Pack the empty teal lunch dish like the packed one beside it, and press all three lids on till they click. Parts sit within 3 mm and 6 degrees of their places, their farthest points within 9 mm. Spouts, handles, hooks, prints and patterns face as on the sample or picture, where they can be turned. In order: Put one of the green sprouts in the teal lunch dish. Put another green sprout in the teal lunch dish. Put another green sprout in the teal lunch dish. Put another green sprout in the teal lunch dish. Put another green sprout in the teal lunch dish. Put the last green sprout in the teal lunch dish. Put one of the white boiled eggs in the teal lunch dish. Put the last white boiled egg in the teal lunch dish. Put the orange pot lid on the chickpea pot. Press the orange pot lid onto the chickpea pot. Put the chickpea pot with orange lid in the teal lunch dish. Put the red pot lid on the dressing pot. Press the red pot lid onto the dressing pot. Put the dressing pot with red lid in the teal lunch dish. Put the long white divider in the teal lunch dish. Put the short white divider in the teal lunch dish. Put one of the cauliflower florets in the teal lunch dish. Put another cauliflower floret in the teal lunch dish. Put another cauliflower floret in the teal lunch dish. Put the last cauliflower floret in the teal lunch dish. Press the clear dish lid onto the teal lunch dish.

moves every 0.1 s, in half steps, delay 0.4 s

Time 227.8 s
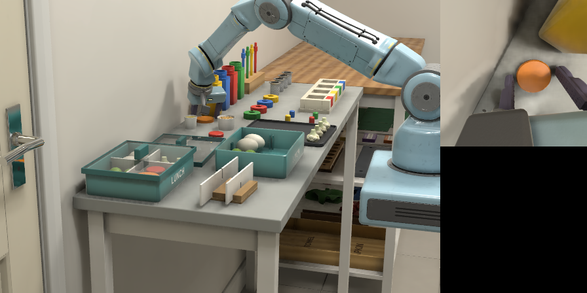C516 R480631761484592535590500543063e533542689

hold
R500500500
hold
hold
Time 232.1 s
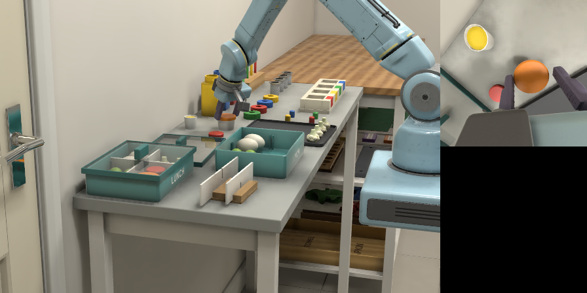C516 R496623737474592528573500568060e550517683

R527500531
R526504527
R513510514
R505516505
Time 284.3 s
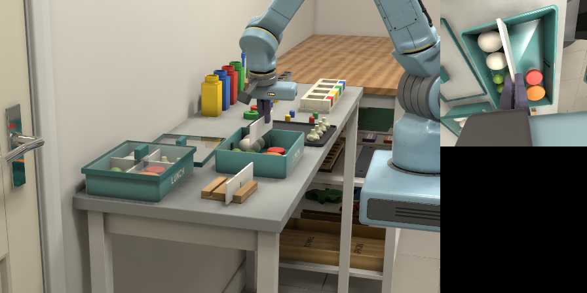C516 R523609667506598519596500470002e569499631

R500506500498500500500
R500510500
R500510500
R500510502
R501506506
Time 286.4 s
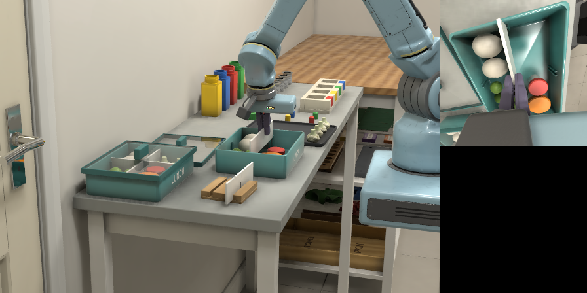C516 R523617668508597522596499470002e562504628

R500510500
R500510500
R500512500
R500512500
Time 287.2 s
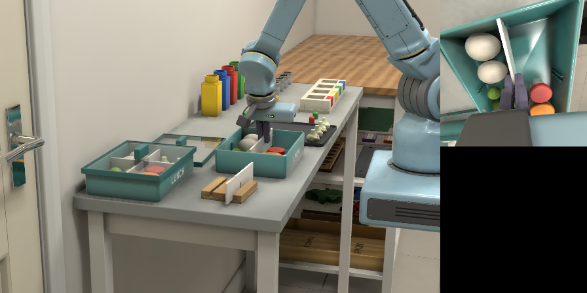C516 R523622668508597522596499470002e558506628

hold
R500504500
hold
hold
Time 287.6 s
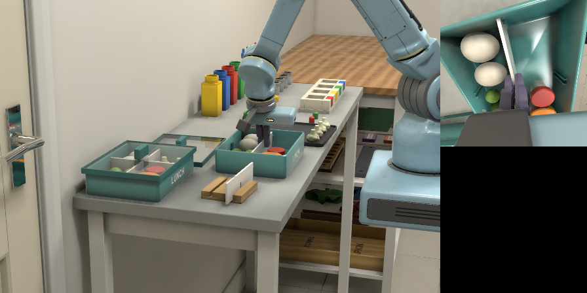C516 R523624668508597523596499470002e556507628

hold
R500502500500500500510
R500502500500500500504
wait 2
R500496500
R498484500
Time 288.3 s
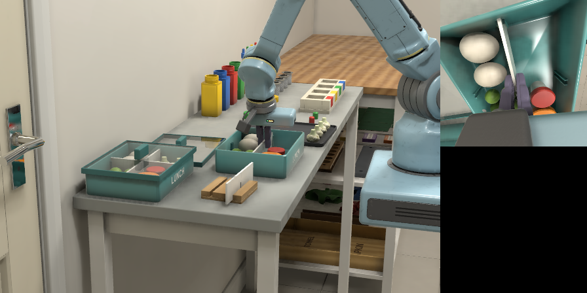C516 R523624668508597522596499470010e556507628

R498472498
R495464487498500500500
R489462470496502501500
R483476438493502504500
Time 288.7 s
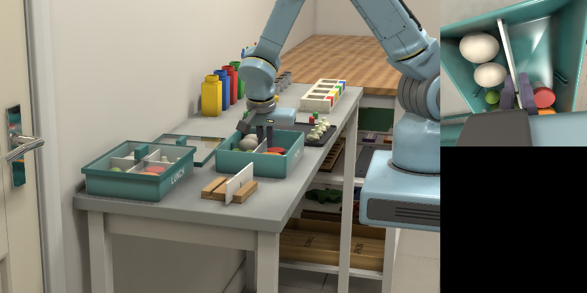C516 R523623668508597522596499471010e557507628

R477492409491502504507
R471500392490504502500
R470502386490504502500
R470502386491504504500
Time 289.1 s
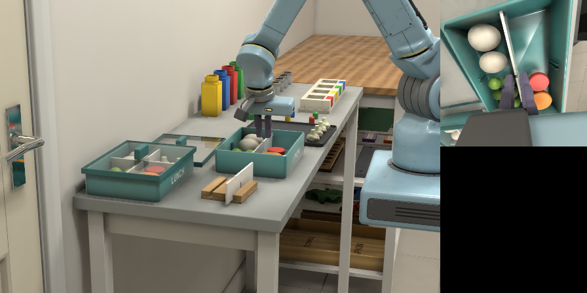C516 R520616658506598518595500470010e563503626

R469502384491504504500
R469502382489506504500
R470504386489506504500
R471504392488504502500
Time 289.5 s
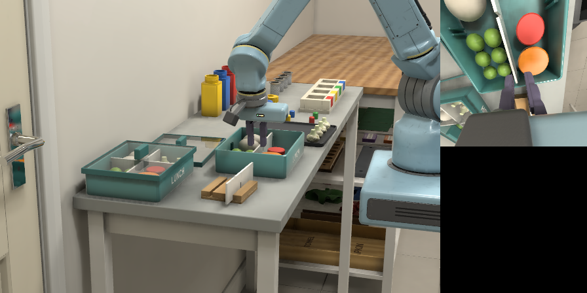C516 R514616637504599512594500467017e565505617

R474506405490502502500
R483504438493502504500
R491502467495502503500
R496502489496500501500
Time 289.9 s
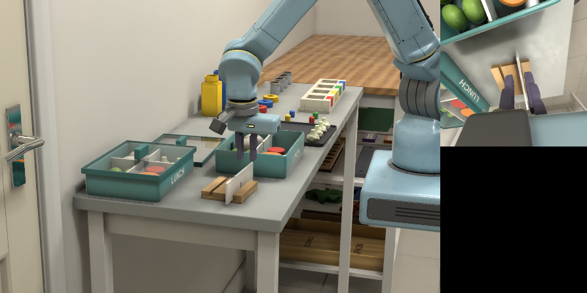C516 R508617611502600504593499463017e565509608

hold
hold
hold
hold
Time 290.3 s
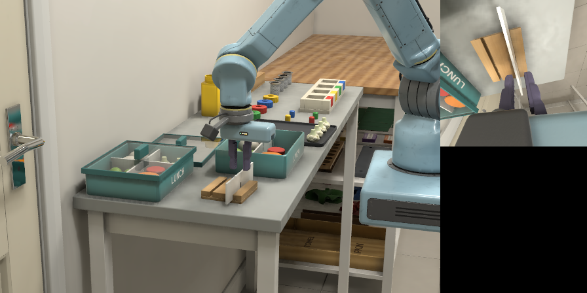C516 R505617602501600500593499462017e565511605

hold
hold
R500498502
hold
R500500500
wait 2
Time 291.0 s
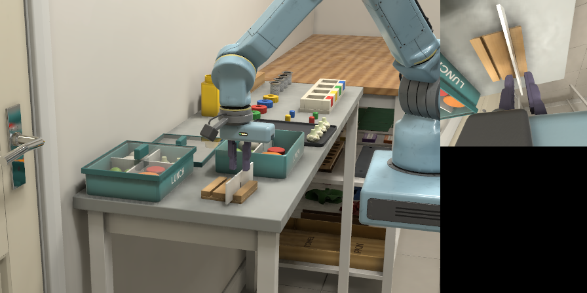C516 R505617602501600500593499463017e565511605

R500510498
R500520498500500502500
R500530498
R502530500
R504520499
R506506499
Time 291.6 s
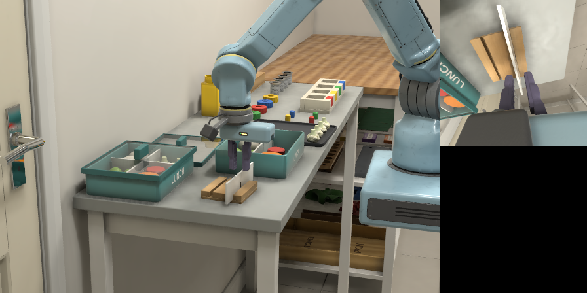C516 R505619602501600500593499463017e564512605

hold
hold
R500500500498500500483
hold
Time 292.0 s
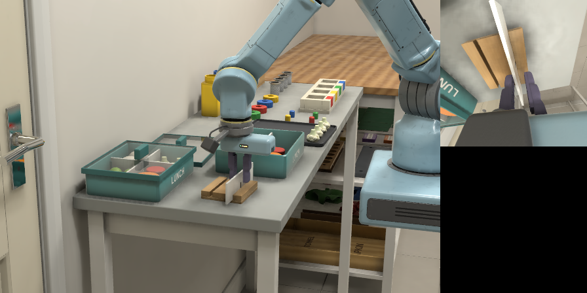C516 R506624602500600500593500463017e562514604

R500500500500500500500
hold
hold
hold
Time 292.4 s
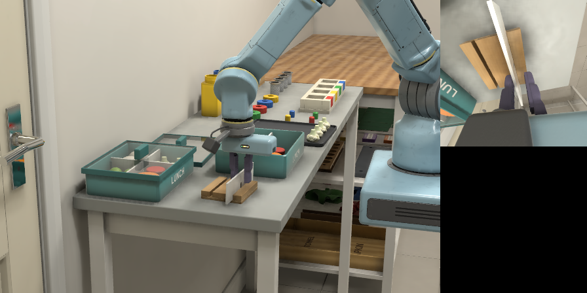C516 R506624602500600499593500463013e562513604

hold
hold
R500490500
R500474500
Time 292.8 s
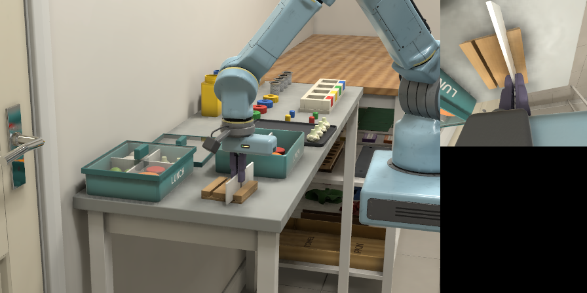C516 R506624601500600500593500463002e562514604

R500448502500498500500
R502430510500494500500
R511434532500482498500
R518456556500464498500
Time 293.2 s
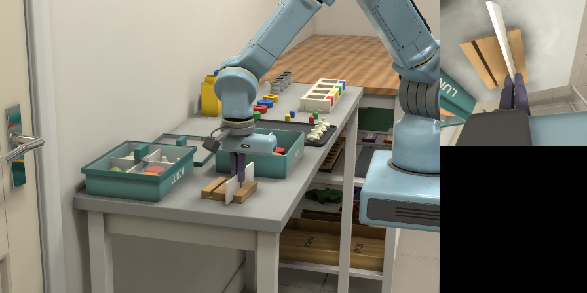C516 R506622602500600500593500463002e564512605

R525478579500444498500
R531494590500430498500
R532500595500424498500
R530500596498422498500
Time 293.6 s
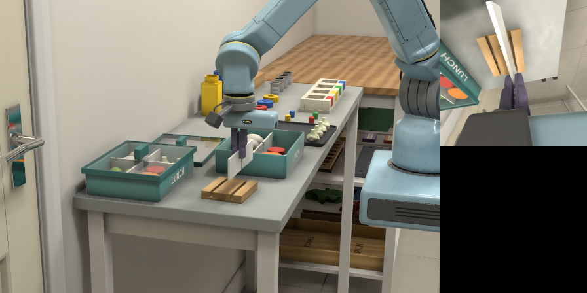C516 R508608608501600499597499477002e570504613

R530498596498422498500
R532500595498422498500
R532500593498422498500
R530500596498422498500
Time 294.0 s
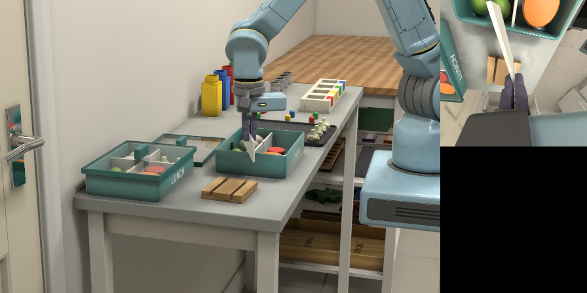C516 R515607628502600499595498532002e571498629

R529500588498428498500
R526502576498436498500
R517502552498456498500
R508500529500476498500
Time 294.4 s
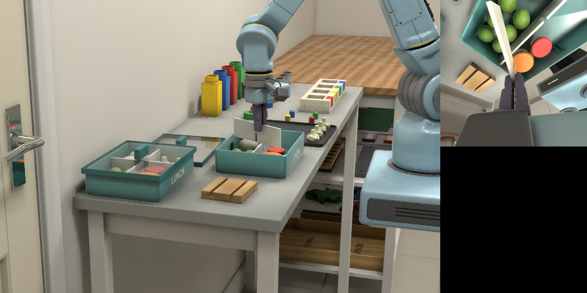C516 R522607650504600499561498579002e573495643

R502500510500490500500
hold
hold
hold
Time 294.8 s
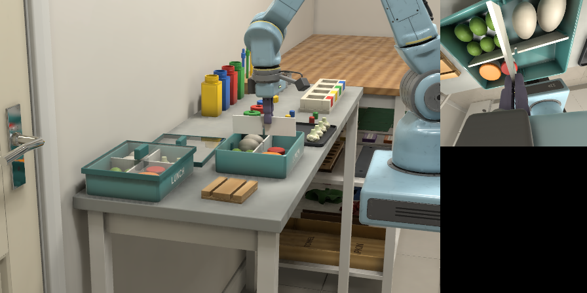C516 R526608661506600499532499595002e574494650

R500502500
R498504502
R498506502
R500510500
R500512500
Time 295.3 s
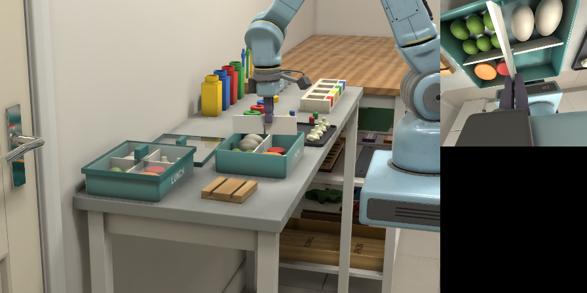C516 R526608662506600499530499595002e574494651

R498508500
R494504501
R494504501500500502500
R496506501502500508500
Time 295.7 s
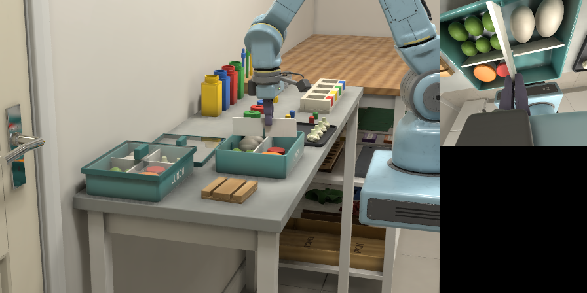C516 R526610662506600499530499595002e572495651

R500508500502500512500
R502506500
R502506500
R502508500
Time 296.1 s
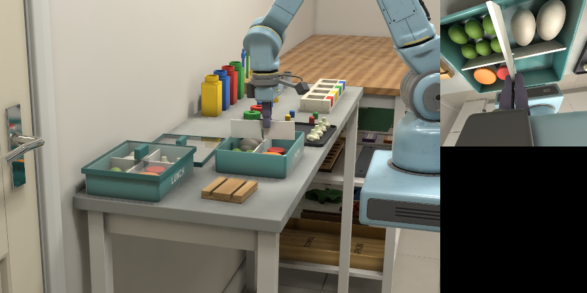C516 R525611662503600499530500595002e572495651

R502512500
R500512502
R500512502
R500512500
